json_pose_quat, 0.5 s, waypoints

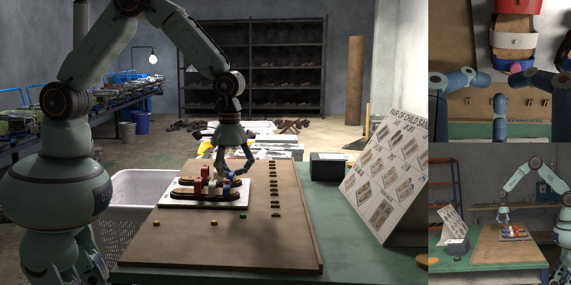R 491 -92 959, 0 0 -100, 46 89 0, 25, tips 0 -21 132, 17 10 132, -17 10 132. Base. Camera 593 -1249 1299, -12 97 -21, 99 12 -1
{"arm": {"position": [0.491, -0.092, 0.959], "rotation": [0.001, 0.236, 0.972, 0.002], "gripper": 0.025, "thumb": [0.000, -0.021, 0.132], "index": [0.017, 0.010, 0.132], "middle": [-0.017, 0.010, 0.132]}, "base": [0.000, 0.000, 0.000]}

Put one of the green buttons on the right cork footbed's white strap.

{"arm": {"position": [0.530, -0.180, 0.952], "rotation": [0.003, 0.172, 0.985, 0.000], "gripper": 0.026, "thumb": [0.000, -0.020, 0.132], "index": [0.019, 0.010, 0.132], "middle": [-0.018, 0.011, 0.133]}}
